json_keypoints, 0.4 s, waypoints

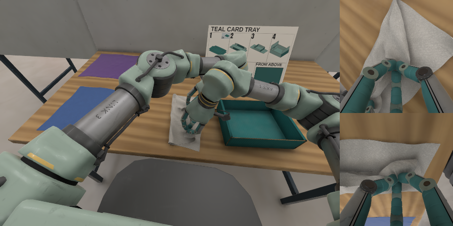R 416 -17 841, -1 26 -97, -84 52 14, 0, tips 0 -5 147, 10 6 147, -5 4 148. L 546 -19 841, 0 50 -86, 88 -41 -24, 0, tips 0 5 147, 6 -3 148, -10 -6 147. Base. Head 9 49. Camera 104 10 1278, 65 10 -75, 15 -99 0
{"right": {"points": [416.2, -48.4, 957.1, 424.0, -22.7, 839.7, 407.2, -12.3, 842.5], "thumb": [0.0, -5.0, 147.0], "index": [9.7, 5.8, 147.1], "middle": [-5.1, 3.8, 147.9]}, "left": {"points": [546.8, -78.9, 944.3, 555.1, -22.7, 838.1, 537.5, -14.5, 842.9], "thumb": [0.0, 5.4, 147.3], "index": [6.0, -2.6, 148.2], "middle": [-10.0, -5.9, 147.5]}, "base": [0.0, 0.0, 0.000], "head": [0.149, 0.849]}

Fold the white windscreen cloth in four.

{"right": {"points": [416.3, -50.2, 952.5, 434.2, -30.7, 833.4, 397.4, -8.1, 839.6], "thumb": [0.0, 15.5, 134.1], "index": [-16.4, -9.7, 128.3], "middle": [21.4, -13.0, 126.1]}, "left": {"points": [546.5, -79.9, 938.7, 565.9, -28.8, 829.5, 526.6, -10.5, 840.3], "thumb": [0.0, -16.2, 133.9], "index": [-22.3, 13.0, 126.5], "middle": [17.1, 9.6, 127.8]}, "base": [0.0, -0.1, 0.000], "head": [0.152, 0.850]}
